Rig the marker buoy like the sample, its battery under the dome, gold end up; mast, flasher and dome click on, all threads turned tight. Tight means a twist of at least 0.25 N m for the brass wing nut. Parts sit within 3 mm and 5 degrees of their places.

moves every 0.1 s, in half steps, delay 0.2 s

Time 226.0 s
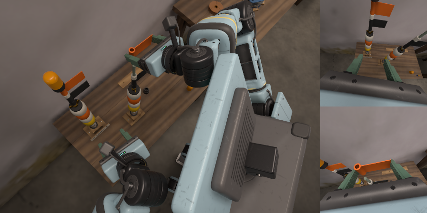C570 R498616335441558557570500572088e573610362 L482640271457571556580500560060e473643184

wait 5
R506508494
R511516491
R511518491
R504516494
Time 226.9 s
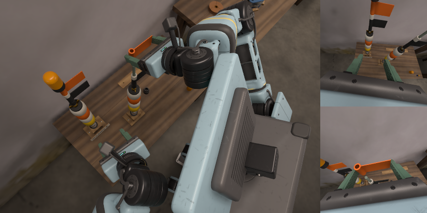C570 R498616335441557557570500572088e573610362 L482640271457571556580500560060e473644184

R502512498
R500512500
R500510500
R500510500
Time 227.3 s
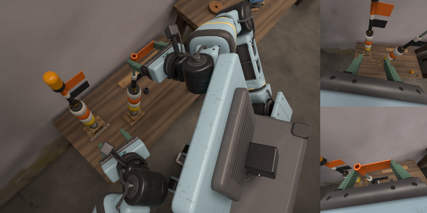C570 R500620333441557557570500572088e573611363 L482640271457571556580500560060e473644184

R500510500e504498500
R500508500
R500504500
hold
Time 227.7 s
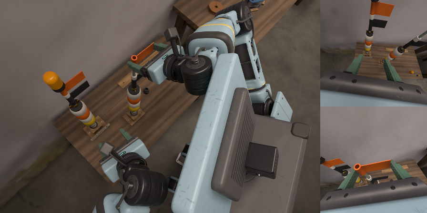C570 R500622333441557557570500572088e573612363 L482640271457571556580500560060e473644184

hold
hold
R500520500
R500542500
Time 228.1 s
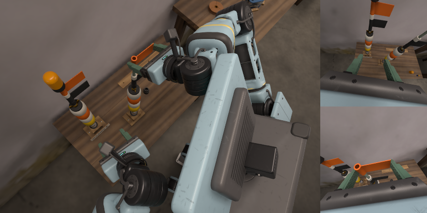C570 R500623333441557557570500572088e573612363 L482640271457571556580500560060e473644184

R500556500
R502556500
R502544500
R500532500498500500518
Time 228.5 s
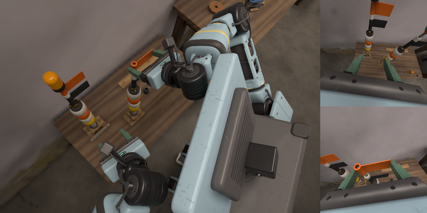C570 R500632333441557557570500572088e572615365 L482640271457571556580500560060e473644184

R500516498
hold
R500500500
hold
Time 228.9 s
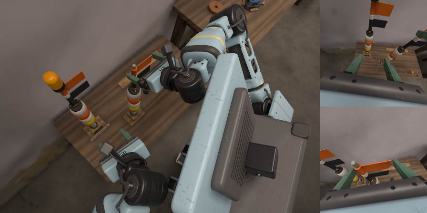C570 R500637333441558557570501572106e572618367 L482640271457571556580500560060e473644184

hold
R519494483
R536492472500498500500
R535506486500488500500
R527526512500474500500
R522542534500466500500e574546559
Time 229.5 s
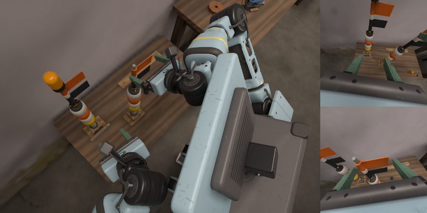C570 R504636330441558556569501572106e572617366 L481640271457571556580500560060e473644184

R519548539500464500460
R517550537500462498460
R518550533500462498460
R516550533500464500463
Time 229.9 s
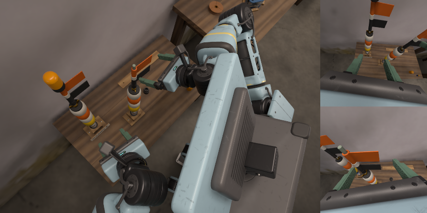C570 R509644335430557542552501586103e586626377 L482640271457571556580500560060e473644184

R516550531500464500500
R516550527500462500500
R516552525500462500500
R514554523498462500500
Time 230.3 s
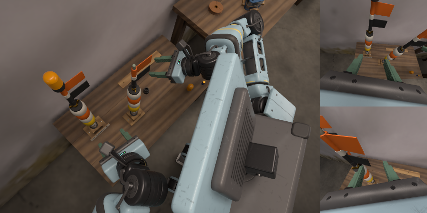C570 R512655342421558522527500596052e606640385 L482640271457571556580500560060e473644184

R515552519498462498500
R515552515500462498500
R513556513500464500500
R513570515500476502500
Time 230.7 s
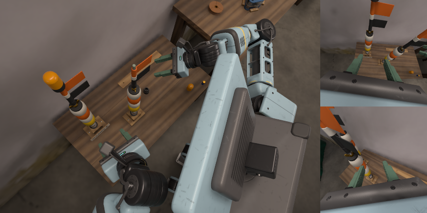C570 R515666347418558499499501600052e625650385 L482640271457571556580500560060e473644184

R515588513
R512598501
R505602486500502500500
R498604474500506500500
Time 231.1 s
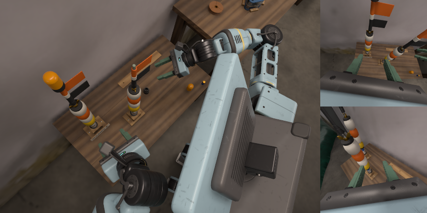C570 R518681351419557485482500598052e635654383 L482640271457571556580500560060e473644184

R492602469500506500500e463522509
R487598483500508500500e459526509
R481592511500512500500e462532505
R478570551500518500500e478524502
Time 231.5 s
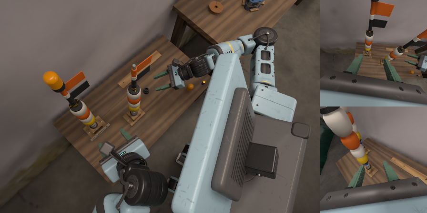C570 R518704346419558487484500599052e632659384 L482639271457571556580500560060e473643184

R478542587500522500500e494506502
R480526605500522500500
R485526603500524500500
R491554576502524500500
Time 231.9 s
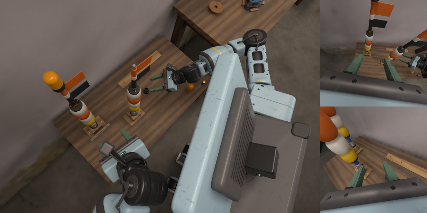C570 R515718353418558495494500600052e627663385 L482640271457571556580500560060e473644184

R497584538502522500500
R504600504500518500500
R509600483500514502500
R510590471500510502500
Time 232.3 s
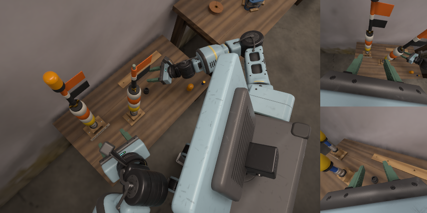C570 R512730372419558510513500599052e624667385 L482640271457571556580500560060e473644184

R508574471500508500500
R506548478500506500500
R503528486
R502514494500502500500
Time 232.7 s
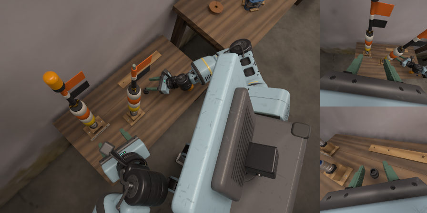C570 R514750367420557517521500598052e619680383 L482640271457571556580500560060e473644184

R500510494
hold
R500502500
hold
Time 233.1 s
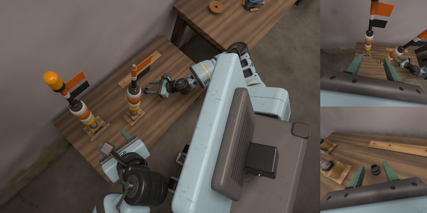C570 R514754365420557518522500597052e618683382 L482640271457571556580500560060e473644184

hold
hold
R490516501
R482532505502500500500
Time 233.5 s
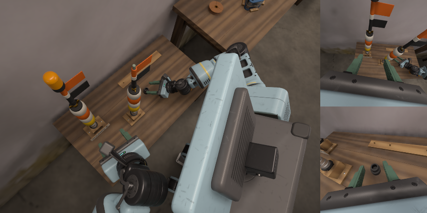C570 R514754365420557518522500597052e618683382 L482640271457571556580500560060e473644184

R484546503
R490550503
R492544501
R494532500e484516493
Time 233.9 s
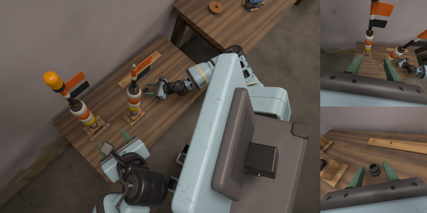C570 R512762365420557519522499597052e615687380 L481640271457571556580500560060e473644184

R498518500
hold
hold
hold
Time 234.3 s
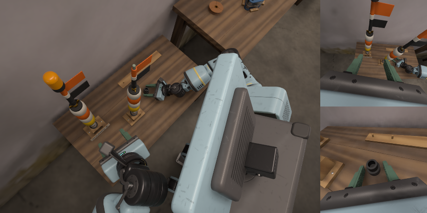C570 R511767366420557519522499597052e612691378 L481640271457571556580500560060e473644184

R500500500500500500460
R500500500500500500460
R500500500500500500460
R500500500500500500490
R500500500500500500490
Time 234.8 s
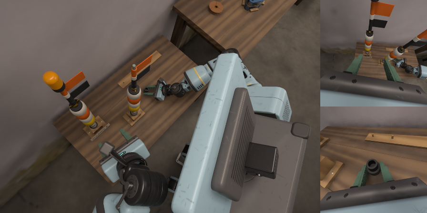C570 R511767366420557519522499597035e612691378 L482640271457571556580500560060e473644184

R500500500500500500490
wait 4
R500474502
R502444504498502500500
R503418516
R506406527500502500500
R508398535500502500500
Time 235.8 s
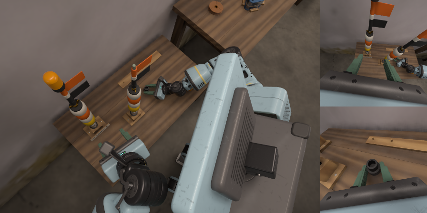C570 R511762366420557519523500597035e614688380 L482640271457571556580500560060e473644184

R505398536500504500500
R503396538500504500500
R499398536
R497398536500502500500
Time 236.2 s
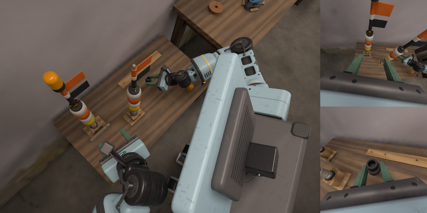C570 R512741373421557520525500597035e620675384 L482640271457571556580500560060e473644184

R493398536500504500500
R489396535500504500500
R486398533
R480398533500500498500
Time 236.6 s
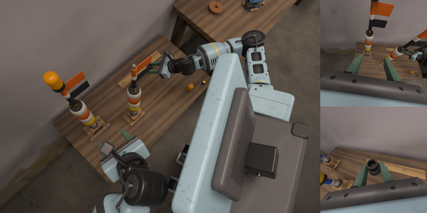C570 R512718380421557522527500596035e626664385 L482640271457571556580500560060e473644184

R476400530500496498500
R468400526500492500500e482472505
R462402525500490500500
R456404523500490500500
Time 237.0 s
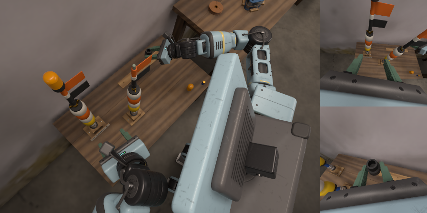C570 R508696387421558522527500596035e627658385 L482640271457571556580500560060e473644184

R451408519500490500500
R447406506502490500500
R448406492502490500500
R456408473500490500500e444466498 Le498500500
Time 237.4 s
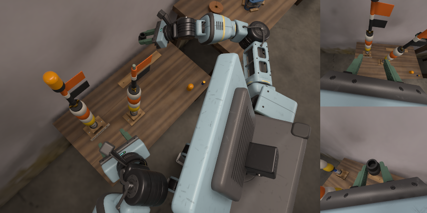C570 R499675392420558516520500598035e619653386 L482640271457571556580501560060e473644184

R463410455500490500500e450460494
R472414440500488500500
R481422428500488500500
R488428419500488502500
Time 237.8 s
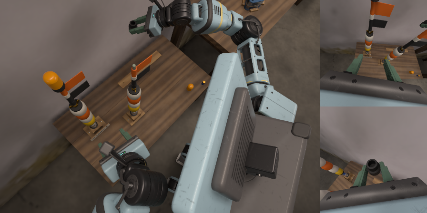C570 R490658388419558511513500599035e607646386 L481639271457571556580500560060e473644184

R492434411500488500500
R497438408500490500500
R499442406500490500500
R503448404500490500500e469460484
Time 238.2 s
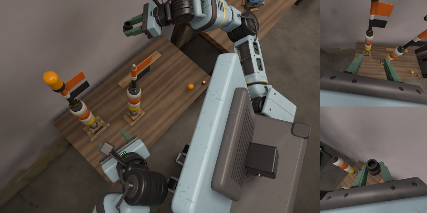C570 R486640370418557502503500600035e599640384 L482640271457571556580501560060e473644184

R505450402500490500500e471458482
R507452400500490500500e467460480
R507454400500490500500e466462477
R508462412500492500500
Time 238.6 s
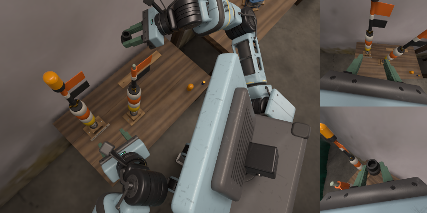C570 R486628349418558497496500600035e592632381 L482640271457571556580500560060e473644184

R507472430500494500500
R505482456
R502490478
R501496490500498500500
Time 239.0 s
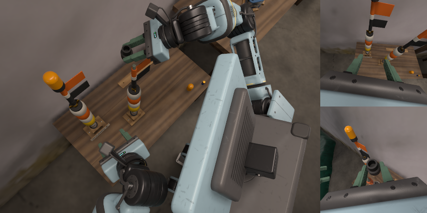C570 R488620330419558492490500599035e585625377 L482640271457571556580500560060e473644184

R501496492
R501496490
R501496490
hold
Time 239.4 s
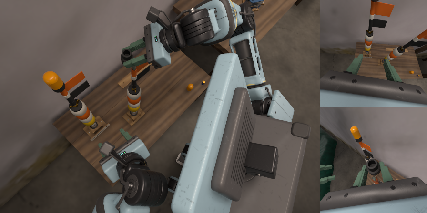C570 R488618327419558491489500599035e584623375 L482640271457571556580500560060e473644184

R500500498
hold
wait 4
R516506501
R532514500
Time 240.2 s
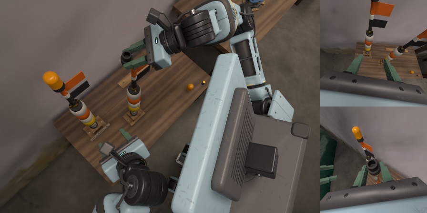C570 R488618325419558491489500599035e583623375 L482640271457571556580500560060e473644184

R528516502
R514512501
R504510500
R500510500
